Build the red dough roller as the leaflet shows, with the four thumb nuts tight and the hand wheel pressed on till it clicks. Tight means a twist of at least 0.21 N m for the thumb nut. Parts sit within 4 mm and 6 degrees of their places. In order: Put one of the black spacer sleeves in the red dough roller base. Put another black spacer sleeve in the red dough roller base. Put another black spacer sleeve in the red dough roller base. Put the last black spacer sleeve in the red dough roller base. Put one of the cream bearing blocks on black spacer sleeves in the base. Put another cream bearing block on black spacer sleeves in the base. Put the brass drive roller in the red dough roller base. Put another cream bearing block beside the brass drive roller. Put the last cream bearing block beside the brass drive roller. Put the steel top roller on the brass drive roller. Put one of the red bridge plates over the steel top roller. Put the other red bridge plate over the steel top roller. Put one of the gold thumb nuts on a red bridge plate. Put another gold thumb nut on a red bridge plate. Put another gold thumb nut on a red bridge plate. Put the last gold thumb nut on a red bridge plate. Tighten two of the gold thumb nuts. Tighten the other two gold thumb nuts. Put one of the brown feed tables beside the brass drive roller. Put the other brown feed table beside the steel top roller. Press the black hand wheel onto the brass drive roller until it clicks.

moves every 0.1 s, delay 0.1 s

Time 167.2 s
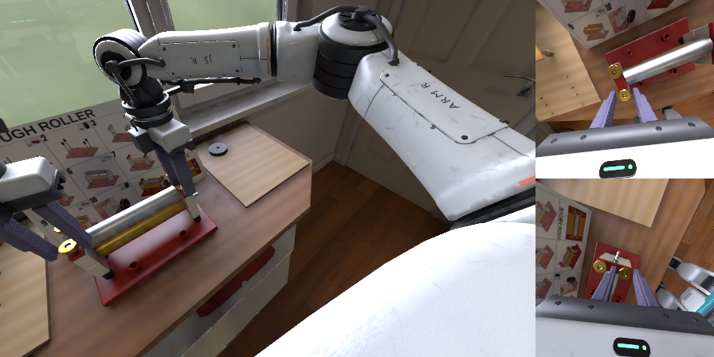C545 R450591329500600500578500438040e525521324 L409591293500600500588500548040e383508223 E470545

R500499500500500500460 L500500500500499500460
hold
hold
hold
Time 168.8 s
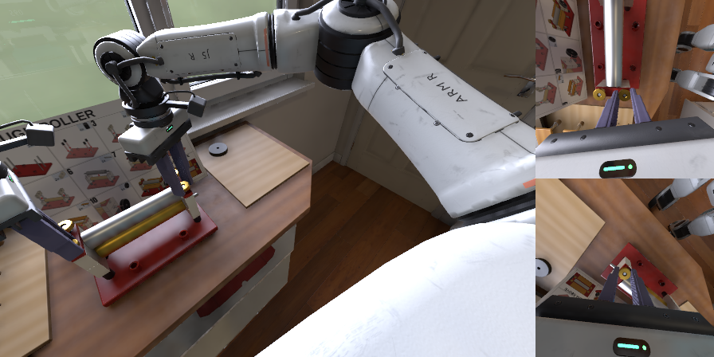C545 R450591329500600500457500410026e524516322 L409591292500600500566500425026e380515224 E470545

R500501500500550500500 L500500500500549500500
R500501500500550500500e499490496 L500500500500550500500e499504500
R500501500500549500500 L500500500500550500500
R500501500500549500500 L500500500500549500500
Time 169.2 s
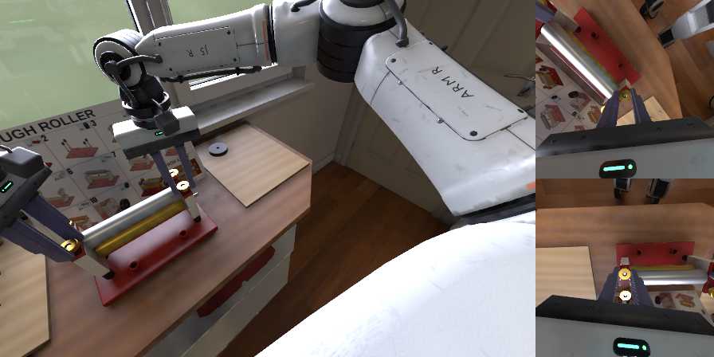C545 R450591330500600500407500464026e524513321 L409591293500600500497500400026e380517224 E470545

R500500500500549500500 L500500500500549500500e499505501
R500500500500550500500 L500500500500550500500
R500501500500550500500 L500500500500550500500
R500501500500549500500 L500500500500549500500e499503500
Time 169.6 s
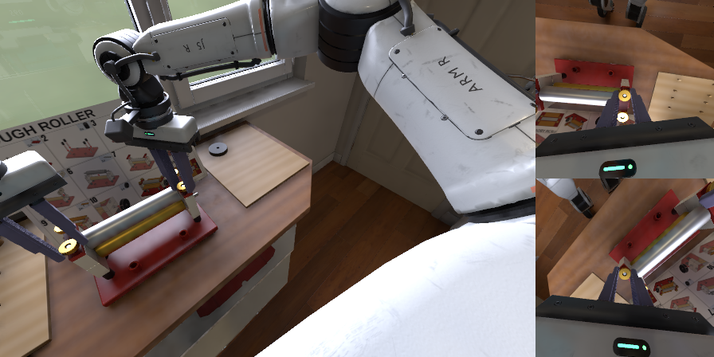C545 R450591329500600500404500528026e523510320 L409591293500600500436500423026e379519224 E470545

R500501500500549500500 L500500500500549500500
R500501500500550500500 L500500500500550500500
R500501500500546500500 L500500500500546500500e499503499
R500501500500528500500 L500500500500528500500
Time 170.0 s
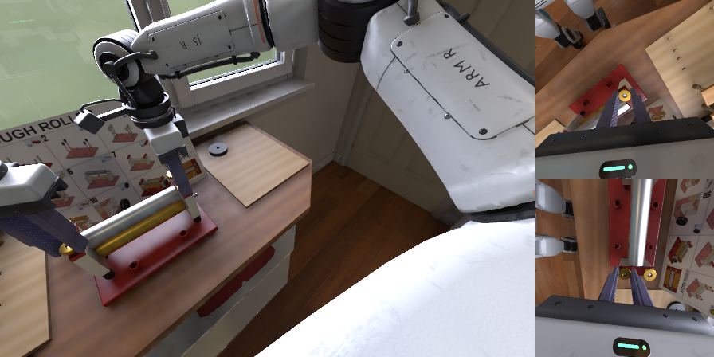C545 R450591330500600500450500586026e522507318 L409591293500600500401500488026e379522224 E470545

R500500500500510500500 L500500500500510500500
hold
hold
R500500500500500500510 L500500499500500500510
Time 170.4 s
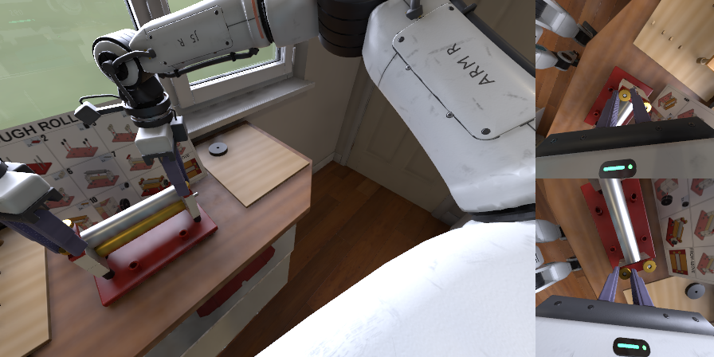C545 R450591329500600500473500596026e522506317 L409591293500600500401500513026e379521224 E470545

hold
hold
hold
L500500500
hold
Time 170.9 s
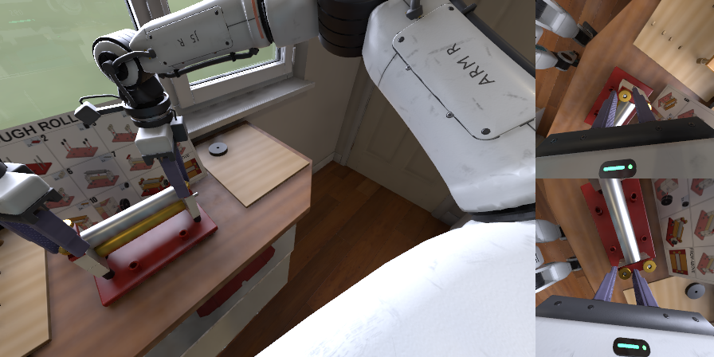C545 R450591329500600500473500596036e522506317 L409591292500600500401500513036e378522224 E470545

R500500500500496500500 L500500501500496500500
R500500500500477500500 L500500500500478500500
R500500500500458500500 L500500500500458500500
R500501501500449500500e503506505 L500500500500448500500e502494500
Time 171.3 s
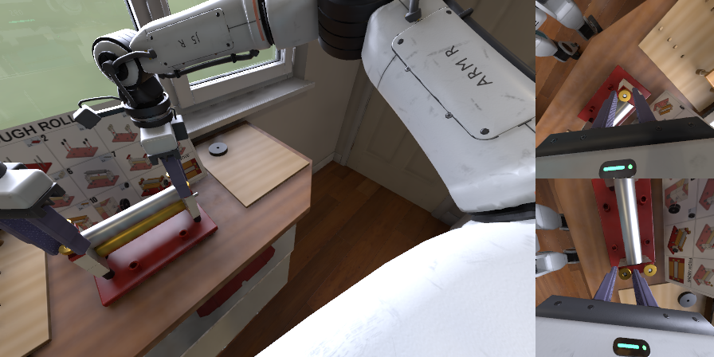C545 R450591329500600500451500587036e522507317 L409591292500600500401500490036e379521224 E470545

R500500501500447500500 L500500500500447500500
R500500500500447500500 L500500500500447500500e502493500
R500500500500447500500 L500500500500447500500
R500500500500447500500 L500499500500447500500
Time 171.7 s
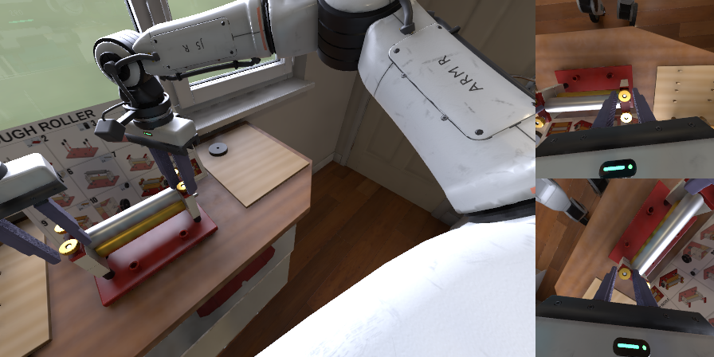C545 R450591330500600500403500526036e523510320 L409591292500600500439500421036e379519224 E470545

R500500500500447500500 L500500500500447500500e502493500
R500501499500447500500 L500500500500447500500
R500500500500447500500 L500500500500447500500
R500500500500447500500 L500500499499447500500e503493501
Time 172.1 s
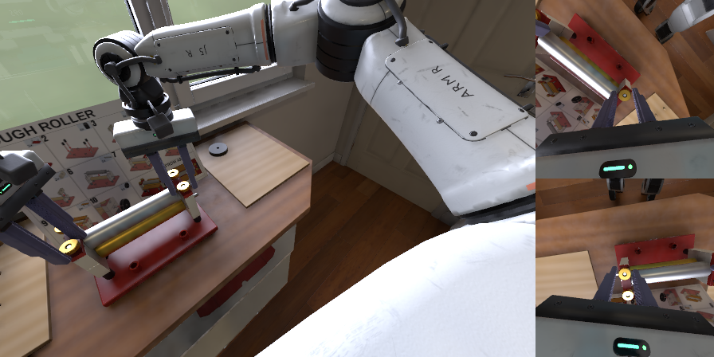C545 R450591329500600500421500439036e524515322 L409591292500600500525500403036e380517223 E470545

R500500500500447501500 L500500500499447500500
R500500500500447501500 L500500501500447500500e503492500
R500500501500447500500 L500500500500447500500
R500500500500447500500 L500500500500447500500
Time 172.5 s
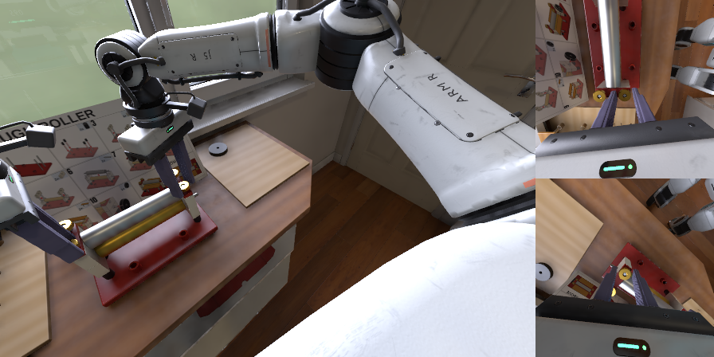C545 R450591329499600500479500402036e525518323 L409591292500600500582500442036e381514224 E470545

R500500500500447500500e500503501 L500500500500447500500e503492500
R500500500500447500500 L500500500500447500500
R500500500501448500500 L500499500500447500500e504491500
R500501500501448500500 L500500500500448500500
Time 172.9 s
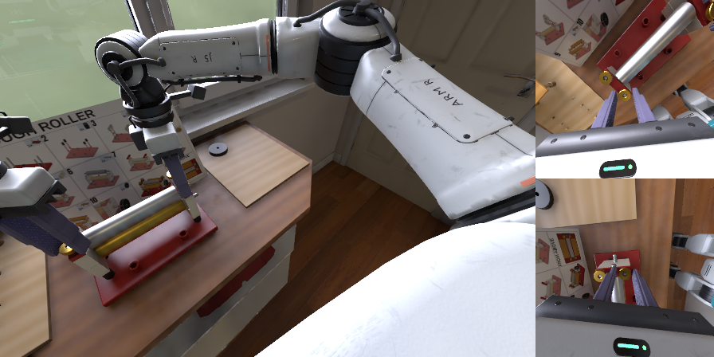C545 R450591330500600500556500417036e525520324 L409591292500600500598500519036e382511224 E470545

R500500500500447500500 L500500500500448500500e505490501
R500500500500447499500 L500500500500447500500
R500500500500447499500 L500500500500447500500
R500500500500447500500 L500500500500447500500e506490501
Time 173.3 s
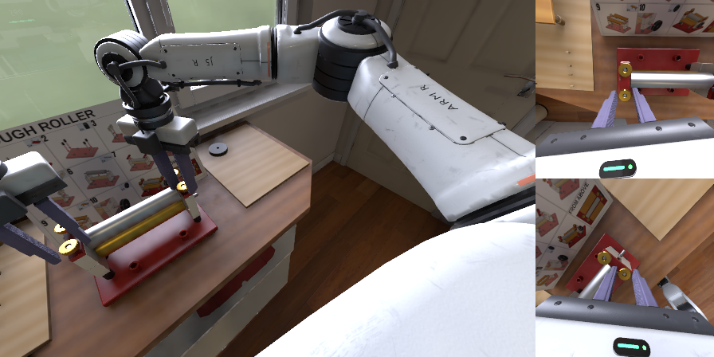C545 R450591330500600500600500493036e525523324 L409591292500600500545500589036e384506224 E470545

R500500500500447500500 L500500500500447500500e504493500
R500500500500447500500 L501499500500447500500e500500500
R500500500500447500500 L500500500500447500500
R500500500500447500500 L499500500500447500500
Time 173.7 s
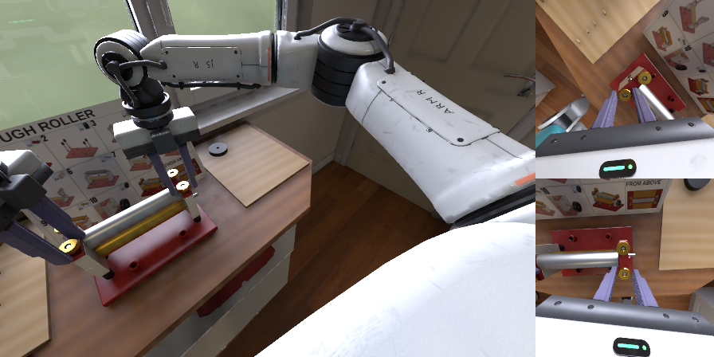C545 R450591330500600500574500567036e525525325 L409591292500600500467500594036e386504224 E470545

R500500500500451500500 L500500500500451500500e506489500
R500500500501470500500 L500500500500469500500
R500500500501489500500
hold
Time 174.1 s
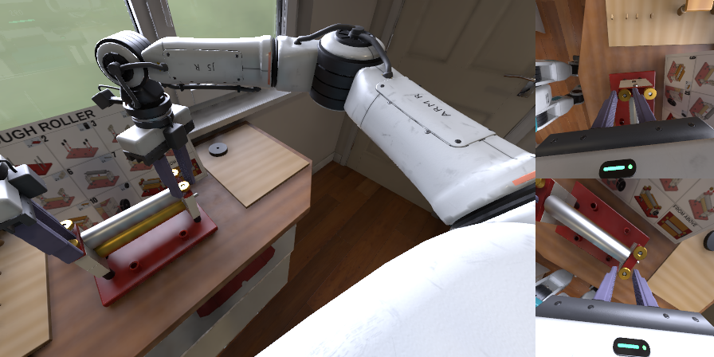C545 R450591329500600500535500594036e525526325 L409591292500600500427500569036e387501224 E470545

hold
R500500500500501500463 L501500500500500500464
hold
L500500500
hold
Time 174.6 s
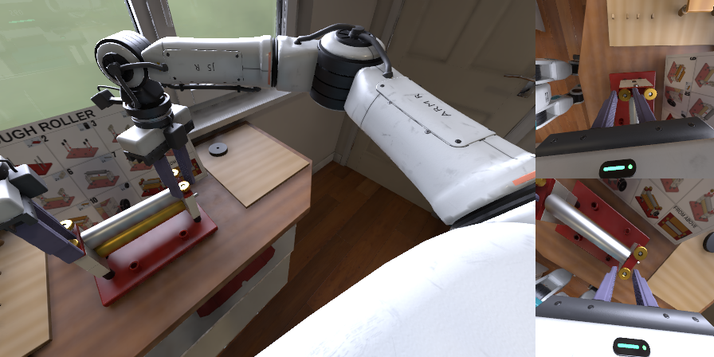C545 R450591330500600500535500594036e525526325 L409591292500600500427500569036e387501224 E470545

hold
hold
hold
hold
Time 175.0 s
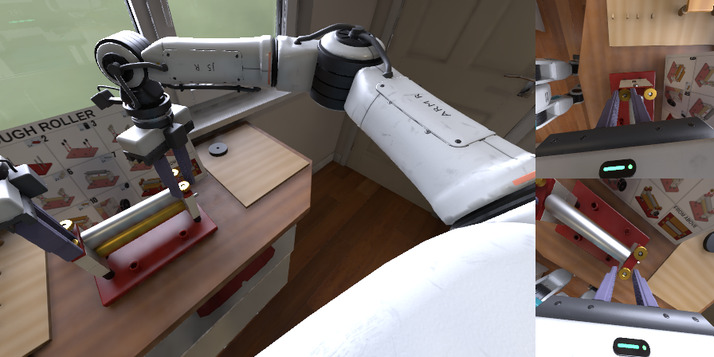C545 R450591329500600500535500594027e525526325 L409591293500600500427500569026e387501224 E470545

hold
hold
R500500500500503500500 L500500500500504500500
R500500500500522500500 L500500500500523500500
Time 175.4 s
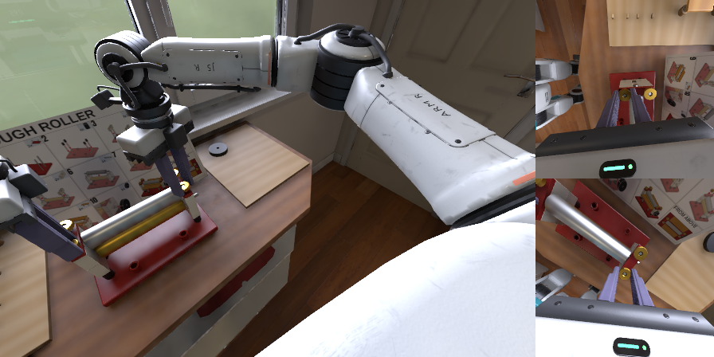C545 R450591329500600500537500593027e525526325 L409591293500600500429500570026e387501224 E470545

R500500500500542500500 L500500500500542500500
R500500500500551500500e500494498 L500500500500551500500e494509498
R500500500499553500500 L500500500500553500500
R500500500499553500500 L500500500500553500500e495509499
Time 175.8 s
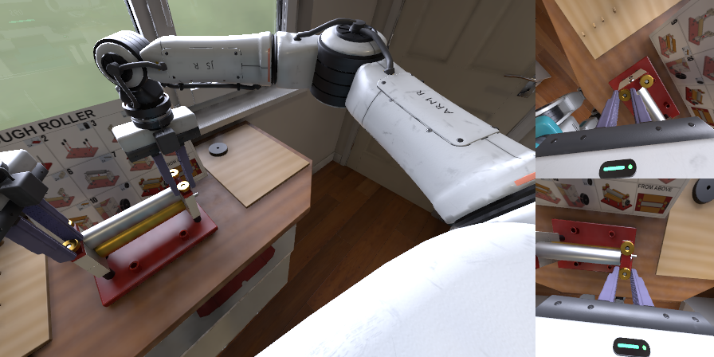C545 R450591329500600500589500546027e525524325 L409591293500600500492500600026e385506224 E470545

R500500500500553500500 L500500500500553500500
R500500500500553500500 L500500500500553500500e496508499
R500500500500553500500 L500500500500553499500
R500500500500553500500 L500500500500553500500
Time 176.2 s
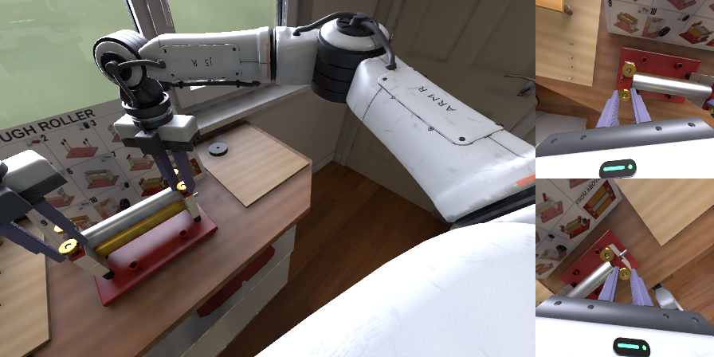C545 R450591329500600500595500468027e525522324 L409591292500600500567500574026e383510224 E470545

R500500500500553500500e501492498 L500500500500553500500e497507500
R500500500500553500500 L500500500500553500500
R500500500500553500500 L500500500500553500500e497506500
R500500500500553500500 L500500500500553500500
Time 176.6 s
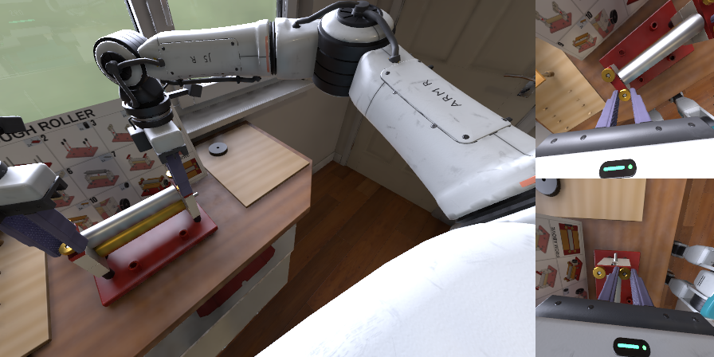C545 R450591329500600500551500414027e525520324 L409591292500600500599500513026e381512224 E470545

R500500500500553500500 L500500500500553500500
R500500500500553500500 L500500500500553500500e498506500
R500500500500553500500 L500500500500553500500
R500500500500553500500 L500500500500553500500e499504500
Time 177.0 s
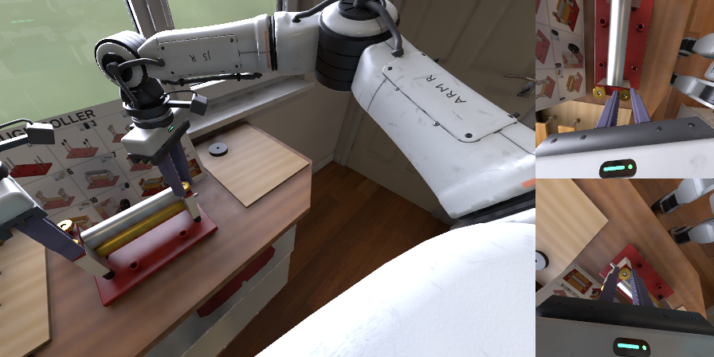C545 R450591329500600500464500407027e524517323 L409591292500600500571500430026e380516223 E470545

R500500500500553500500 L500500500500553500500
R500500500500553500500 L500500500500553500500
R500500500500553500500e498490496 L500500500500553500500e499505501
R500500500500553500500 L500500500500553500500
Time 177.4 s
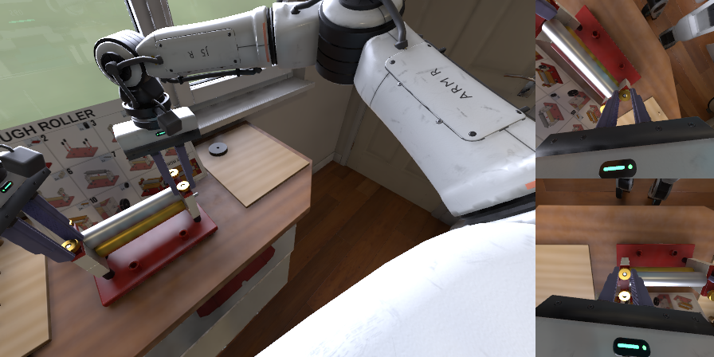C545 R450591329500600500408500462027e524514321 L409591292500600500499500400026e379519223 E470545

R500500500500553500500 L500500500500553500500
R500500500500553500500 L500500500500553500500e499504500
R500500500500553500500 L500500500500553500500
R500500500500553500500 L500500500500553500500
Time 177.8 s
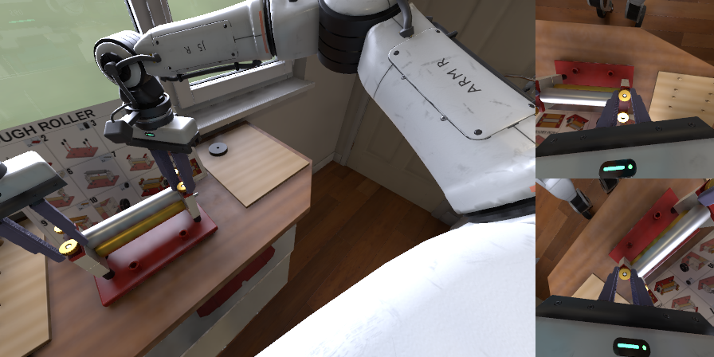C545 R450591329500600500408500540027e523511320 L409591293500600500427500432026e379521224 E470545

R500500500500553500500 L500500500500553500500e499504500
R500500500500553500500 L500500499500553500500
R500500500500550500500 L500500499500549500500
R500500500500531500500 L500500499500531500500
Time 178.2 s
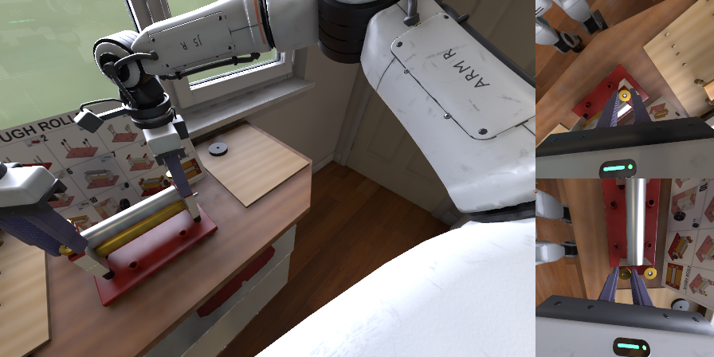C545 R450591329500600500456500590027e522508318 L409591292500600500400500495026e378523224 E470545

hold
R500500500500501500500
hold
R500500500500500500510 L500500500500500500510
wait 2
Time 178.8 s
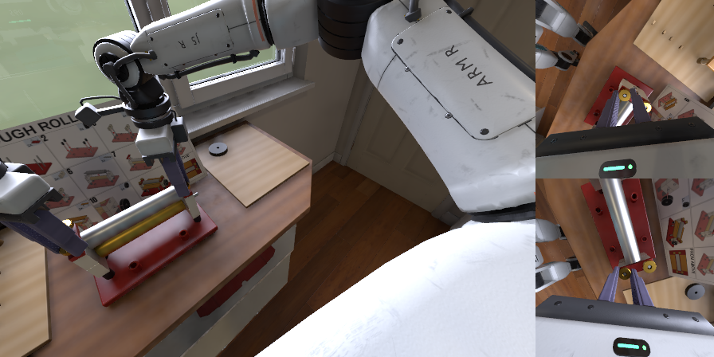C545 R450591329500600500473500596026e522507317 L409591293500600500401500513026e378524224 E470545

hold
hold
hold
R500500500500497500500 L500500500500497500500
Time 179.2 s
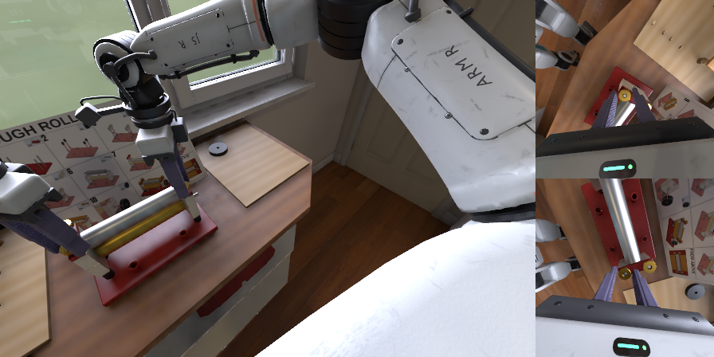C545 R450591329500600500473500596036e522507317 L409591293500600500401500513036e378524224 E470545

R500500500500478500500 L500500500500478500500e501495500
R500500500500457500500 L500500500500457500500
R500500500500449500500 L500500500500449500500e502494501
R500501500500447500500e502507504 L500500500500447500500
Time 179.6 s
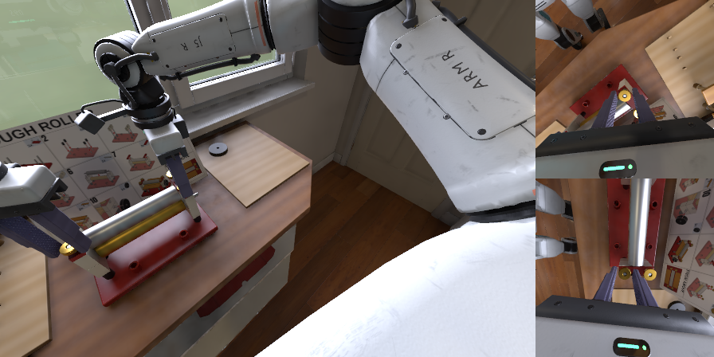C545 R450591329500600500435500576036e522508318 L409591292500600500405500470036e378523224 E470545

R500500500500447500500 L500500500500447500500
R500500500500447500500 L500500500500447500500
R500500500500447500500 L500500500499447500500e502494501
R500500500500447500500 L500500500499447500500
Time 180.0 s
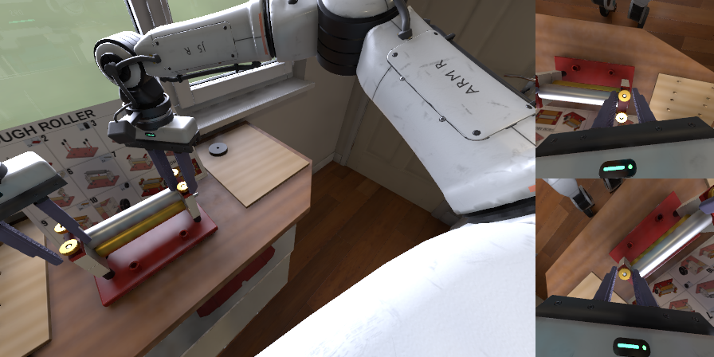C545 R450591329500600500400500495036e524513321 L409591292500600500465500406036e379520224 E470545

R500500500500447500500 L500499500500447500500
R500500500500447500500 L500500500500447500500e502493499
R500500500500447500500 L500500500500447500500
R501500500500447500500 L500500500500447501500
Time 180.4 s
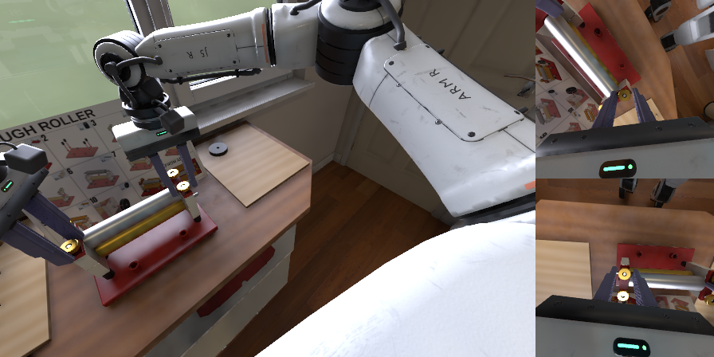C545 R450591330500600500434500424036e524516322 L409591293500600500544500410036e380517223 E470545

R500500500500447501500e502504502 L500500500500447500500e501494500
R500500500500447500500 L500500500500447500500
R500500500500448500500 L500500500500447500500e503492501
R500501500500448500500 L500500500500447500500
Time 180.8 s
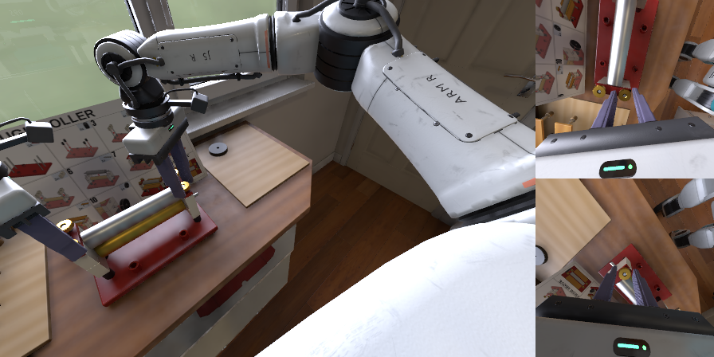C545 R450591330500600500509500400036e525519323 L409591292500600500595500469036e381515224 E470545

R500500500500447500500 L500500500500447500500e503492500
R500500500500447500500 L500500500500447500500
R500500500500447500500 L500500500500447500500e503492500
R500500500500447500500 L500500500500447499500
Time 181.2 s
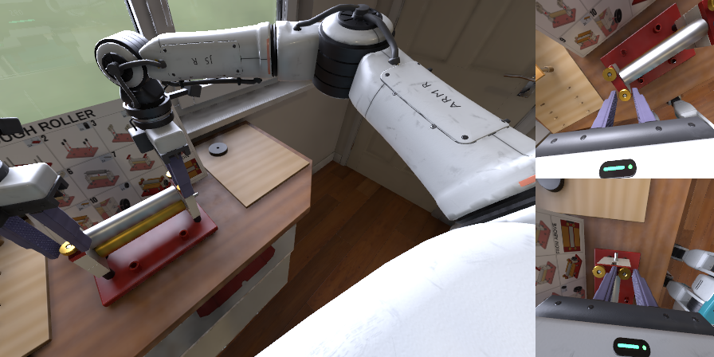C545 R450591329500600500578500438036e525522324 L409591292499600500588501548036e382511224 E470545

R500500500500447500500 L500500500500447499500e504492500
R500501500500447500500 L500500500500447500500
R500500500500447500500 L501499500500448500500
R500500500500447500500 L500500500500448500500e505490501
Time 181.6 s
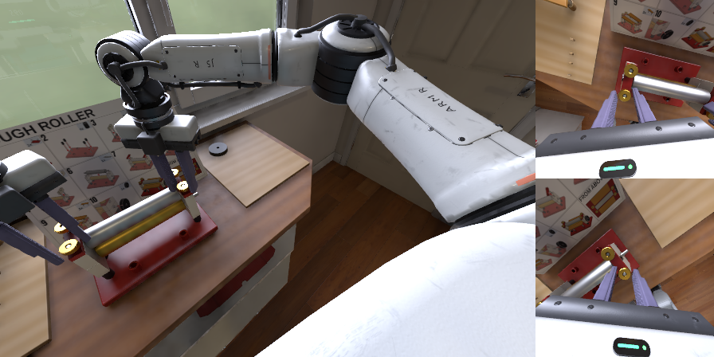C545 R450591329500600500599500514036e525524325 L409591292500600500527500596036e383508224 E470545

R500500500501447500500 L500500500500447500500
R500500501501447500500 L500500500500447500500
R500500500500447499500e499501500 L500500500500447500500e506490501
R500500500500451499500 L500500500500451500500
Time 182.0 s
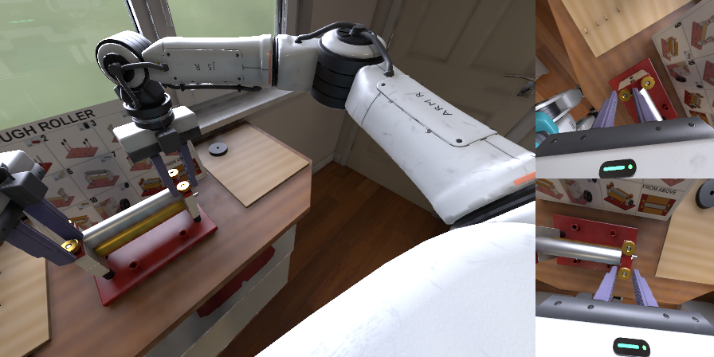C545 R450591330500600500566500575036e525526325 L409591292500600500458500591036e385505224 E470545

R500500500500470500500 L500499500500469500500
R500500500500489500500
hold
hold
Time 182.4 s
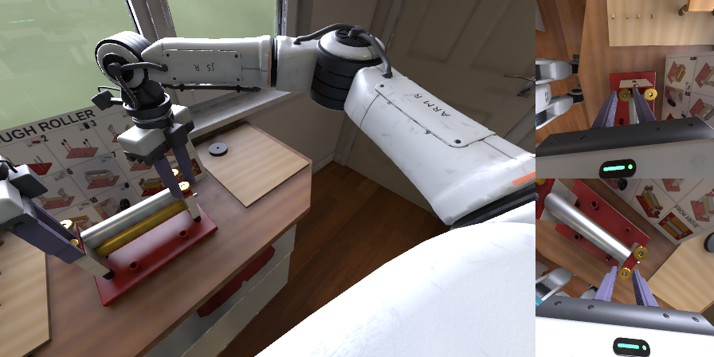C545 R450591330500600500534500594036e525526325 L409591292500600500427500569036e387502224 E470545

R500500500500501500463 L500500500500500500464
hold
hold
hold
hold
